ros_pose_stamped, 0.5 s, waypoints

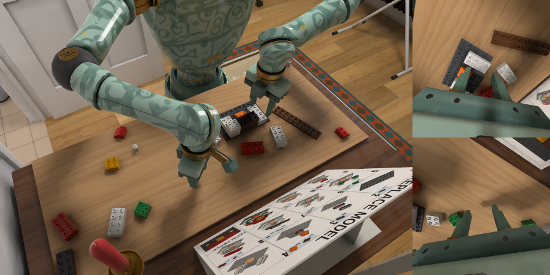R 578 -301 843, 0 0 -100, 64 -77 0, 46. L 481 -44 862, 1 0 -100, 95 30 0, 46. Base. Camera 868 -439 1470, -50 28 -82, 48 88 0
right_pose: {position: {x: 0.5783, y: -0.3007, z: 0.8431}, orientation: {x: 0.941, y: 0.339, z: -0.001, w: 0.002}}
right_gripper: {position: 0.0464}
left_pose: {position: {x: 0.4813, y: -0.0437, z: 0.8622}, orientation: {x: 0.590, y: 0.808, z: 0.000, w: 0.003}}
left_gripper: {position: 0.0464}
base: {forward: 0.0000, left: 0.0000, turn_left: 0.000}

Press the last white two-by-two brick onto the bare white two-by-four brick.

right_pose: {position: {x: 0.5783, y: -0.3021, z: 0.8426}, orientation: {x: 0.941, y: 0.339, z: -0.001, w: 0.001}}
left_pose: {position: {x: 0.4816, y: -0.0455, z: 0.8617}, orientation: {x: 0.590, y: 0.808, z: 0.001, w: 0.003}}
base: {forward: 0.0011, left: -0.0865, turn_left: 0.006}
